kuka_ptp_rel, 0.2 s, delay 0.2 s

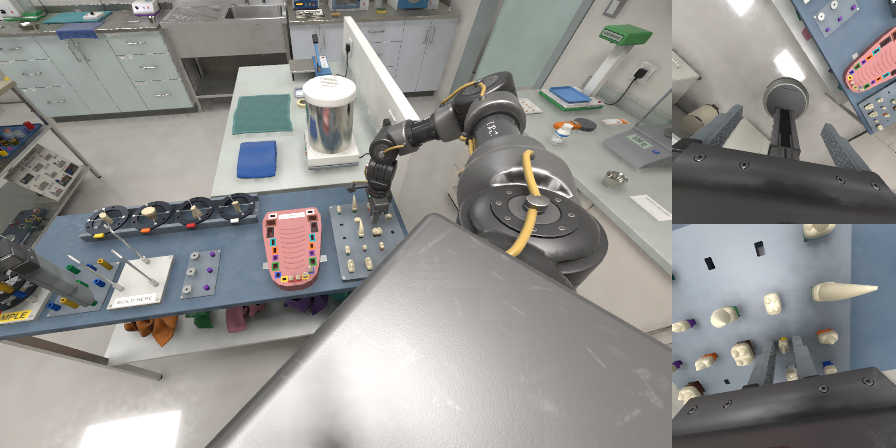R joints 79 70 -118 91 -52 -4 -122, 398 -558 39, 0 0 -100, 79 -62 0, 25. L joints 138 20 -100 126 -67 40 -160, 372 112 462, 0 0 -100, 0 -100 0, 110. Torso joints 911. Base. Head -47 52. Camera 103 -55 716, 43 -45 -78, -73 -69 0

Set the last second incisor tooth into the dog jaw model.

R: PTP_REL {A1 0.03, A2 -0.05, A3 0.00, A4 0.01, A5 -0.12, A6 0.03, A7 0.07}
L: PTP_REL {A1 0.00, A2 0.08, A3 -0.01, A4 0.05, A5 0.00, A6 -0.01, A7 -0.03}
